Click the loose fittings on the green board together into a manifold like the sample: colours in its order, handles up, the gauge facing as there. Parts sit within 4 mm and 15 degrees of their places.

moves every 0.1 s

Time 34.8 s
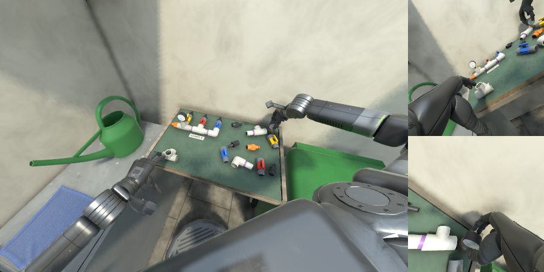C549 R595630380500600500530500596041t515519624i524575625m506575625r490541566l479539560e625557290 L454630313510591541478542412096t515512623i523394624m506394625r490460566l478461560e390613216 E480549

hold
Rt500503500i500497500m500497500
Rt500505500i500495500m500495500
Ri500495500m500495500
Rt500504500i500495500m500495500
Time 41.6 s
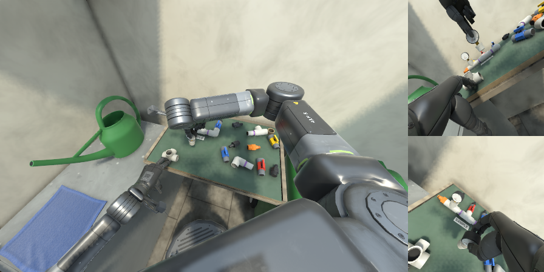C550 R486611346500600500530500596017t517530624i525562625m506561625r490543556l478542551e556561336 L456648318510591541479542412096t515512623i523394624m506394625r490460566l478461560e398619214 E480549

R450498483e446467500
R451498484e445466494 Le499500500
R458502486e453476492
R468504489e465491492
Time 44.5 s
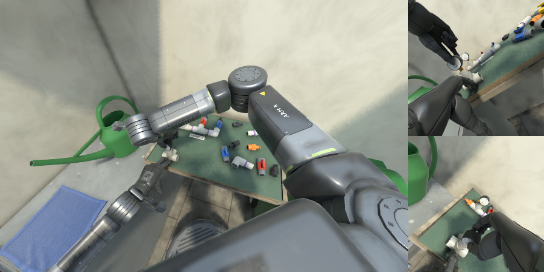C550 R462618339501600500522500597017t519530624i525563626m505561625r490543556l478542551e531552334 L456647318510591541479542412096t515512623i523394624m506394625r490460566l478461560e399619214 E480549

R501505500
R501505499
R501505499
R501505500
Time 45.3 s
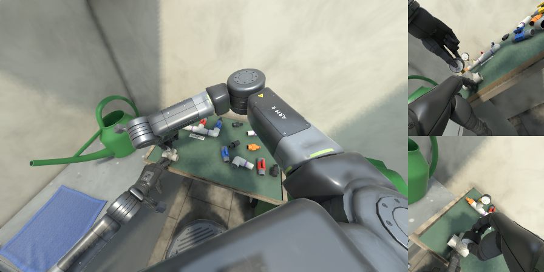C549 R462620339501600500522500597017t518530624i525562626m505561625r490543556l478542551e530554334 L456647318510591541479542412096t515512623i523394624m506394625r490460566l478461560e399619214 E480549

hold
hold
R502501500
R502504500t502530488i497487495m500487494
R501506500t503539481i496482493m500482491
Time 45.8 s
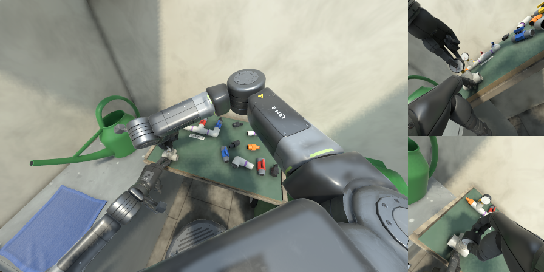C549 R462621339500600500522500597016t518530624i525561625m505560624r490543556l478542551e530554334 L456647318510591541479542412096t515512623i523394624m506394625r490460566l478461560e398619214 E480549

R501508500t503539480
R502510500t503540480i496481493m500481491
R502511500
R501511500i494479491
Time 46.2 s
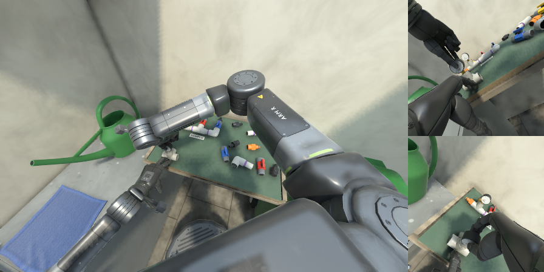C549 R462621339500600501523499597015t518530624i527560625m511560624r490543556l478542551e530555335 L456647318510591541479542412096t515512623i523394624m506394625r490460566l478461560e398619215 E480549

hold
hold
hold
R502507500
R502503500
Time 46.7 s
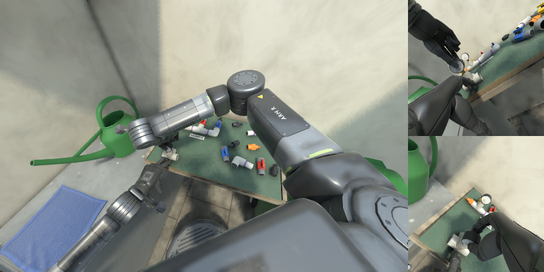C549 R462621339500600501523499597015t517530624i525560625m510560624r490543556l478542551e530555335 L456647318510591541479542412096t515512623i523394624m506394625r490460566l478461560e398619215 E480549

R502500500499500500500
R502498500t502531487i497484494m496485493
R502497500t500511497i499495498m498495498
Rt500499500i500501500m501500500
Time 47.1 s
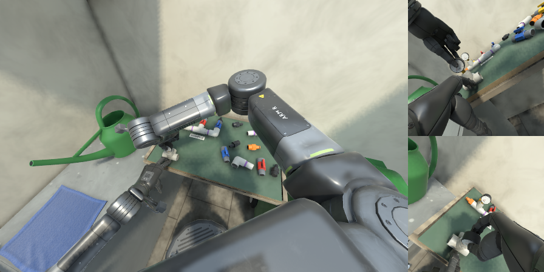C550 R463621339500600500523500597017t517529624i525561625m509561625r490543556l478542551e531554334 L456647318510591541479542412096t515512623i523394624m506394625r490460566l478461560e399619214 E480549

Rt500499500i499501500m501501500
Rt500499500i500502500m501501500
Rt500499499i500503500m500502499
Rt500496499i500506500m500506499r500499501l500499501
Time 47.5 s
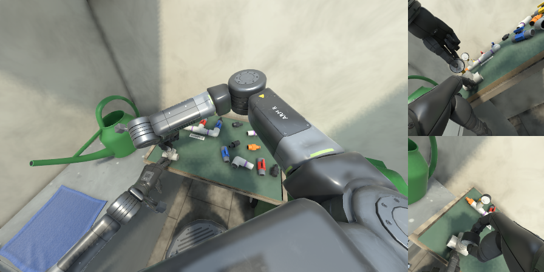C549 R462620339500600500523500597023t517526624i525564625m510564625r490543556l478542551e531554334 L456647318510591541479542412096t515512623i523394624m506394625r490460566l478461560e399619214 E480549

Rt499491500i499510500m499511500r500497503
Ri499510500m498510501r500498506l501498505
Rt499496500m497506501r500499504l501499504
Rt499499500m497502500r500500503
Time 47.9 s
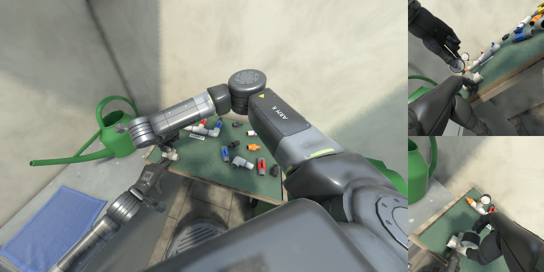C550 R462620339500600500523500597041t516518624i524574625m508574625r490540561l479540555e531554334 L456647318510591541479542412096t515512623i523394624m506394625r490460566l478461560e398619214 E480549

Rm498501500r500500502l501499503
Rr500500502
R501494500r500500502l500499502
R501488500t500498500i500503500m500503500r500500502l500500502
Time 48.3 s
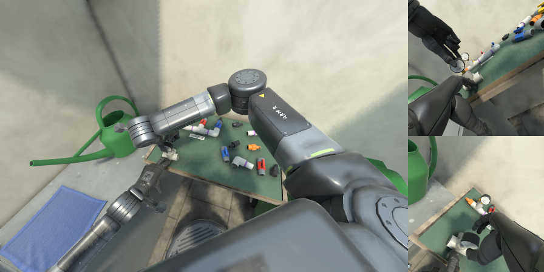C550 R462619339500600500523500597042t515518624i524575625m506575625r490540564l479539558e531554334 L456647318510591541479542412096t515512623i523394624m506394625r490460566l478461560e399619214 E480549

R503480500500499500500t500496500i500505500m500505500r500500502
R507476501500497500500r500500502e509483502
R519479503500493500500
R531487506500488500500
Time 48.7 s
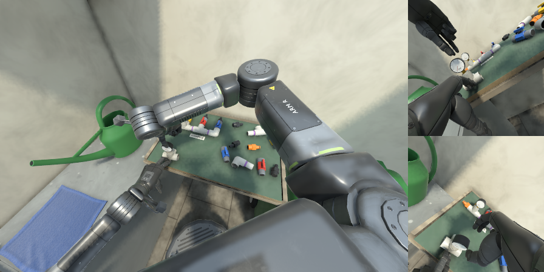C549 R467611340500600500516500599050t515515624i524580625m507580625r490540566l479539559e536548335 L457647318510591541479542412096t515512623i523394624m506394625r490460566l478461560e399619214 E480549

R543496509500483500500
R551502511500479500500
R554506511500478500500e576498496
R554507511500478500500e577499488
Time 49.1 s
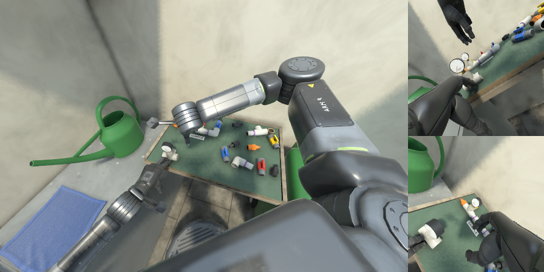C550 R487612344500600500486500599050t515514624i524580625m507580625r490540566l479539559e562547336 L456647318510591541479542412096t515512623i523394624m506394625r490460566l478461560e398619214 E480549

R553506510500478500500e578500480 Le500501500
R553507510500478500500e578505472
R553505511500478500500e574503465
R553508511500478500500e566504459
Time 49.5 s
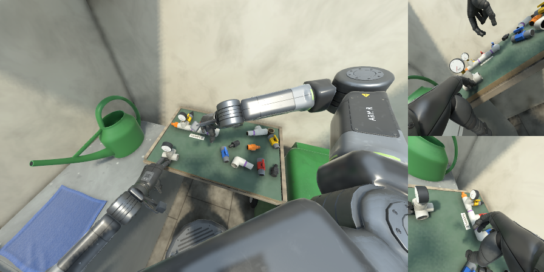C549 R509616349500600500456500590051t515514624i524580625m506580625r490540566l479539559e593549325 L456648318510591541479542412096t515512623i523394624m506394625r490460566l478461560e398620214 E480549

R553506512500478500500e561506454
R553507511500478500500e553508452
R552506511500478500500
R550506511500478500500
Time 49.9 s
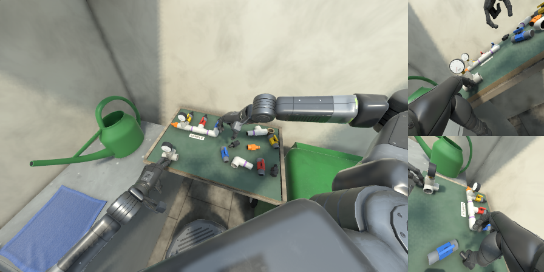C549 R530619353500600500431500572051t515514624i524580625m506580625r490540566l479539559e615551306 L456647318510591541479542412096t515512623i523394624m506394625r490460566l478461560e398619214 E480549

R549507511500478499500
R547505511500479500500
R547505511500479500500
R547506510500479500500
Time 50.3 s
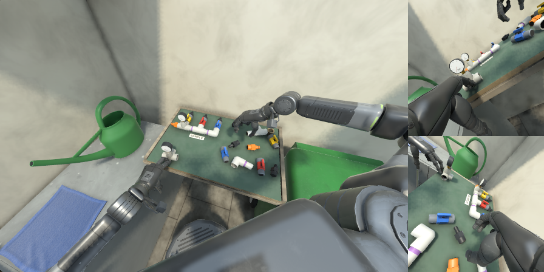C549 R551621358499600500413500549051t515514624i524580625m506580625r490540566l479539559e623553294 L456648318510591541479542412096t515512623i523394624m506394625r490460566l478461560e398619214 E480549

R549506510501478499500
R550507511500477499500
R551506511500476500500
R550506511500477500500
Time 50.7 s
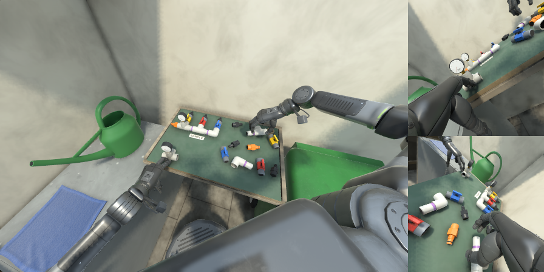C549 R572624362499600499402500519051t515514624i524580625m507580625r490540566l479539559e624554293 L456647318510591541479542412096t515512623i523394624m506394625r490460566l478461560e398619214 E480549

R549505511501478500500
R547505511501479500500
R539505509500482500500e488498521
R527503506500487499500e489498518
